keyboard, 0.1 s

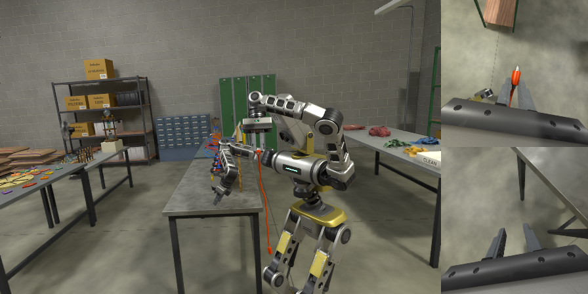R -64 597 1342, -44 86 24, 48 0 88, 36. L 128 222 949, -7 87 -50, -99 0 15, 15. Base. Camera 1500, -2 21 98, 100 7 0

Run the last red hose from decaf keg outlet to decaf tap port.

L> x15 B 2 0 -0.1
